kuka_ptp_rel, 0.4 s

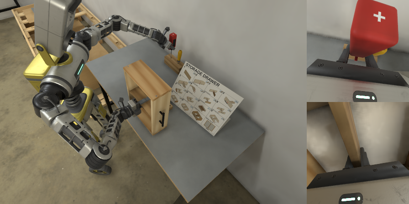R joints 66 34 -116 115 -55 -57 29, 435 21 190, 75 66 0, 0 0 100, 15. L joints 75 69 -86 81 44 -56 70, 564 551 194, 54 46 -71, 65 -76 0, 42. Torso joints 477. Base. Camera 521 -593 1001, -5 60 -80, 100 8 0

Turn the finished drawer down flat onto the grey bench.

R: GRIP(0.0)
L: PTP_REL {A1 -0.68, A2 -1.13, A3 0.25, A4 -4.84, A5 1.38, A6 3.01, A7 -2.78}
L: GRIP(1.4)
